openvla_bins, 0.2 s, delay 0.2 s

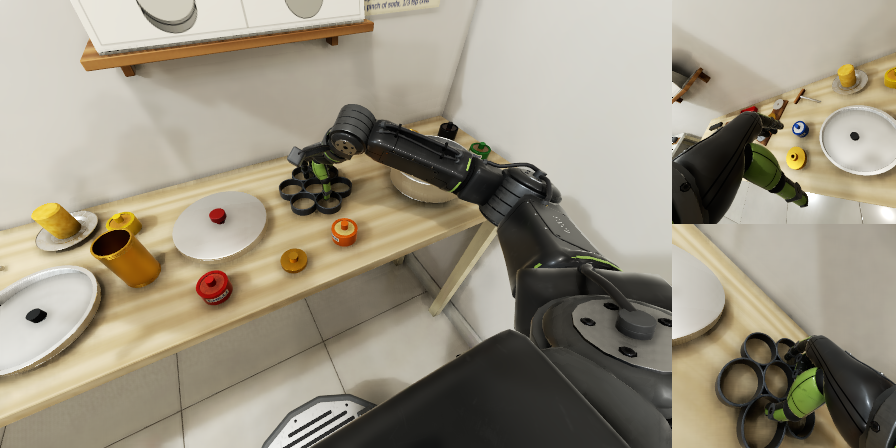R -48 -95 654, -3 63 77, -56 -65 51, 50, tips 15 3 124, 16 93 125, 6 43 74, -10 40 66, -21 39 59. L -541 120 234, -2 64 77, 80 47 -37, 96, tips 15 12 123, 21 -106 124, 4 -106 125, -13 -107 122, -28 -104 102. Base. Camera 451, 0 -66 -75

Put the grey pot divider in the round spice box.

128 128 128 128 128 128 97 128 130 128 128 125 128 128 128 128 128 128 128 128 128 128 128 128 128 128 128 128 255 128 128 128 128 128 128 128 128 128 128 128 128 128 128 128 128 128 128
